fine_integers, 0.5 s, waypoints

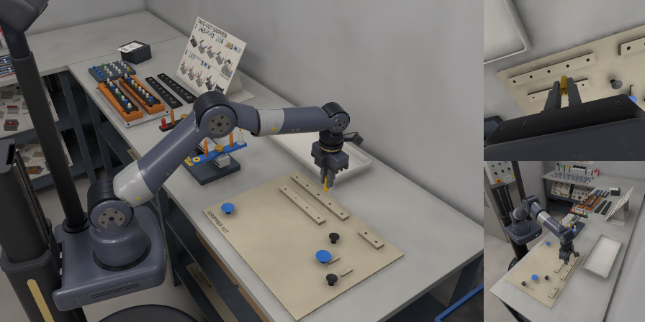R 688 -15 108, 0 1 -100, 26 -97 0, 15. Camera 144 -961 972, 23 77 -59, 95 -30 -3
68764,-1508,10774,-31097,-4084,-49,1463

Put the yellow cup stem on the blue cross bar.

54201,8551,18467,-31092,-4083,4,35
